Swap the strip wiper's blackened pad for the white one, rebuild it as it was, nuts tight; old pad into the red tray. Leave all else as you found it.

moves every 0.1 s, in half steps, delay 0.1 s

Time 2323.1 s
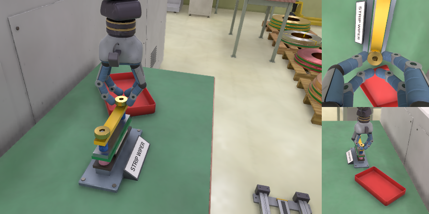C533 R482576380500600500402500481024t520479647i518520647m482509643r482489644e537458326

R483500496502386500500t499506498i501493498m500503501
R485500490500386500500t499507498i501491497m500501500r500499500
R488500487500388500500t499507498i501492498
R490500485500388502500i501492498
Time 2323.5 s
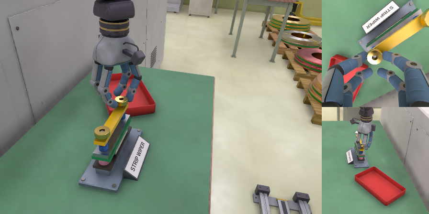C533 R480576378500600500444500417025t519479647i518520647m482511644r482487644e535458325

R492498485502386502500t499508497i501490497m500498499r500501499
R498500482502386500500t500509497i501489496m500497499r500503499
R500500482502386500500t500510497i501488496m500496499
R500500484500398500500t499511496i501487496r500504499
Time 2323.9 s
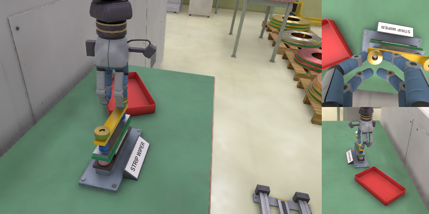C533 R479576375500600501520501402024t519479647i518520647m482509643r482489643e535457323

R505498487500418500500t499510496i501488496r500502499
R503500492500446500500t499510497i501488496
R502500496500474500500t499509498i501489497m500501501r500498501
Rt500508497i501490497m500502501
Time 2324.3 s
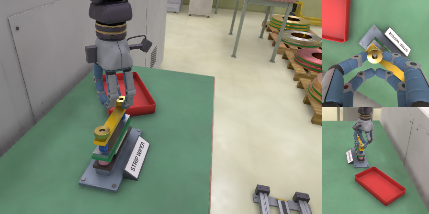C533 R480576373500600500557500418024t519479647i518520647m482507643r482491643e536457322

Ri501491497r500497501
Rt500507498i501493498m500504501r500497501
R500500500500502500500t500503499i501496499m500501500r500499500
R500500500500508500500t500500501i500499500m500499500r500501500
R498500502500520500500i500501500
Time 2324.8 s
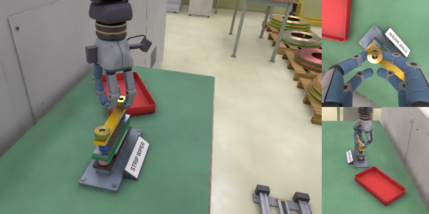C533 R480576373500600500556500417026t519478647i518520647m482510644r482488644e536457322

R496500504500536500500t500499500m500499500r500500499
R497500508498560500500i500501500m500501500r500499500
R497500512498588500500t500499499i500501500m500502500r500498500
R500500516500606500500t500496499i500505500m500506500r500494501
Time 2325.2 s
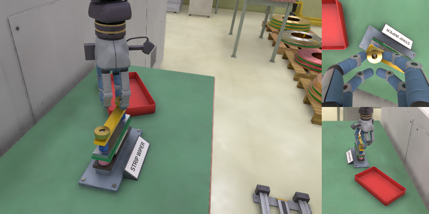C533 R479576374500600500528500404029t519477647i518522647m482509644r482488643e536457323

R500500518500614500500t499492499i500508500m500515502r500487502
R504500518498616500500t499494499i500506499m500516502r500487502
R508502515498616500500t500498500m500513502r500490502
R512502513498616498500t500501500r500494501
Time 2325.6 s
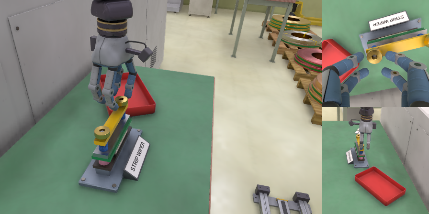C533 R480576378500600500442500418042t518470646i518528646m482524645r482476646e536458325

R514500513500616498500m500504501
R515500510500616500500t500501500
R517500504500616500500
R518500500498616500500
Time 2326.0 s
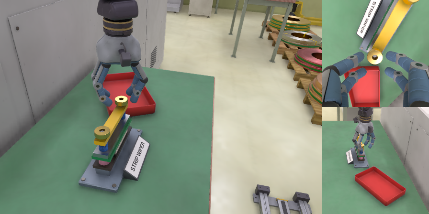C533 R483576380500600500401500486041t518472646i518528646m482527646r482473646e537458326

R518500498498616500500
R516500496500616500500
R515502492500616500500
R513500488500616500500
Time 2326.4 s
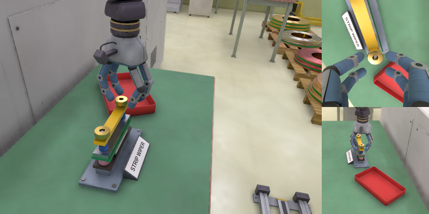C533 R486576379500600500422500562041t518472646i518528646m482528646r482473646e539457325

R511500487498616500500
R506500483498616500500
R504500483498616500500
R500500482498616498500
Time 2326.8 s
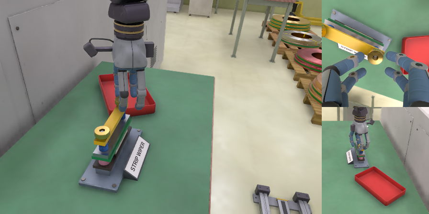C533 R488576377500600500481500598041t518472646i518528646m482528646r482473646e540456323

R498500482498616498500
R494500483500616500500
R490500485500616500500
R486500487500616500500
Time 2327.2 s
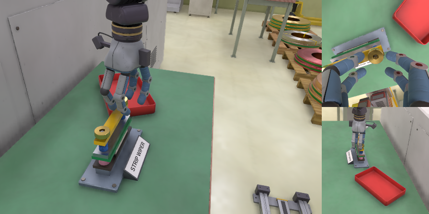C533 R487576373500600500566500575041t518472646i518528646m482528646r482473646e540455321

R485500492498616500500
R483500494498616500500
R484502498498616500500
R484500500500616500500
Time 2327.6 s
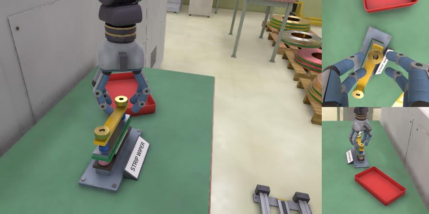C533 R483576371500600500600500503041t518472646i518528646m482528646r482473646e538455321

R484500504500616500500
R486500504498592500500
R492500503498548500500
hold
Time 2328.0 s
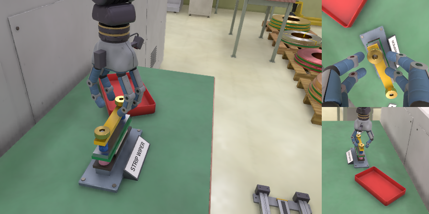C533 R481576372499600500583500445041t518472646i518528646m482528646r482473646e537456322

hold
Rt500501500i500499500m500499500r500501500
Rt500505500i500496500m500495500r500504500
Rt500508500i500492500r500508500
Rt500505500i500491500r500504500
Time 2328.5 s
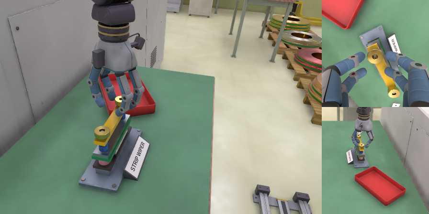C533 R481576372499600500583500445033t518476646i518525646m482524646r482476646e537456322

Rt500505500i500496500m500495500r500504500
Rt500499500i500496500r500504500
Rt500501500i500499500m500499500r500501500
Rt500505498i500493498m500495498r500505498
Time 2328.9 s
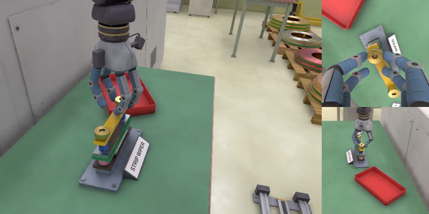C533 R481576372500600500583500445028t518478647i518522647m482520646r482481646e537456322

Rt500510497i500487496m500490496r500510497
Rt500512496i500483494m500485495r500514495
Rm500489496
R502500500500492500500t500512496i500482494m500492498r500508497
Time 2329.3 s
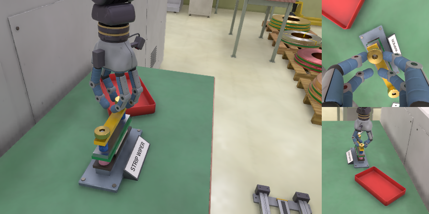C533 R481576372499600500583500445024t518480646i518520646m482508642r482492642e537456322

R502500498500478500500r500503499
R506500497502458500500
R508500497502438500500t500512496m500498499
R514500496502414500500
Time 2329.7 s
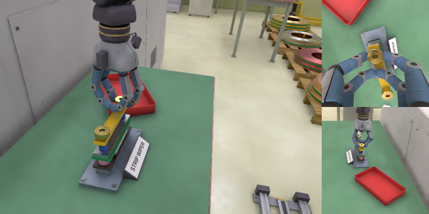C533 R482576372500600500595500469024t519480646i518520646m482507642r482493642e537456321

R516500498500394500500i500484495m500499500r500501500
R516498502500384500500t499511497
R517500506500382500500t499510497i500485495m500501500
R515500510502380500500t499509497i500486495m500501500r500499500
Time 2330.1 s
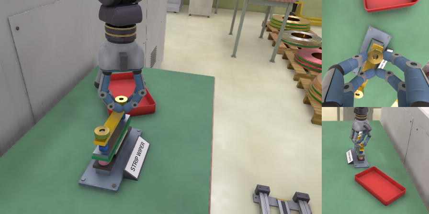C533 R485576372500600500590500543025t519480647i518521647m482507642r482493642e539455321

R514500513502380500500t499507498i500487496m500503501r500497501
R510500515500380500500t499506498i501490497m500504502r500495502
R508500515500382500500t499506498m500505502
R504500516500382502500i501491497r500497501
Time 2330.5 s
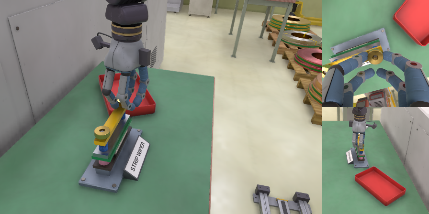C533 R488576375500600500529500596025t519480647i518521647m482511644r482489644e540455322

R500498516502380502500t500505498i501491497
R498500518502380500500t500506498i501488496m500499500r500501500
R494500517502380500500t500508497i501486495m500497498r500503499
R490500515500382500500t500510497i501484494m500494498r500505498
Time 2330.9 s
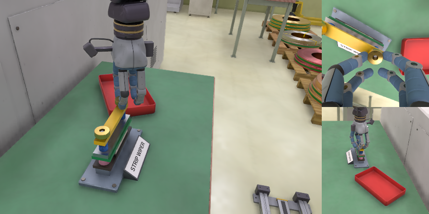C533 R487576378500600500449500586024t519480647i518520647m482512644r482489644e539456324

R489500513500382500500m500495498r500505498
R485500508502382500500i501484495r500503499
R483498506502380500500t499509497i501486496m500499500r500501500
R482500504502380500500t498508497i501488496m500502501r500498501
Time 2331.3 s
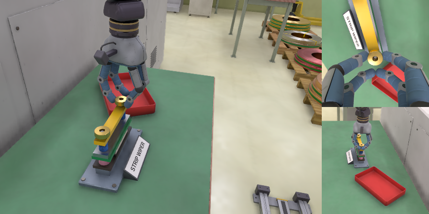C533 R484576380500600500402500521023t520480647i518520646m482508642r482493642e538457325

R482500502502380500500t498507498i501490497m500504502r500496502
R484498498502382502500t498506498i501492498m500505502r500495502
R483500494500382500500t499505498i501493498m500506501r500494501
R485500490500380500500t499506498i501493498m500503501r500497501
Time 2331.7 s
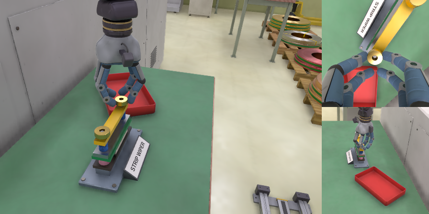C533 R481576379500600500413500451025t519479647i518520647m482511644r482489644e536458326

R486500485500380500500i502492497m500502500
R492498483502382502500t500509497i501488496m500496499r500504499
R494500483502382502500t500513496i501484495m500492497r500509497
R500500482500382500500t500513495i501483494m500491496r500509496
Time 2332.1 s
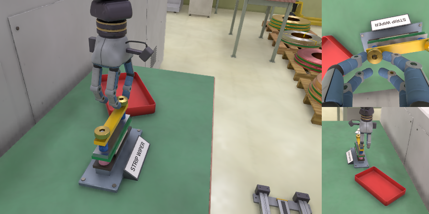C533 R479576377500600500477500403025t519479647i518520646m482512644r482488644e535458325

R500500482500384500500i501484494m500494497
R502500486500404500500t499511496i502486495m500499500r500501500
R505500489500428500500t499510497i502487496m500501501r500498501
R501500494500460500500i502487496
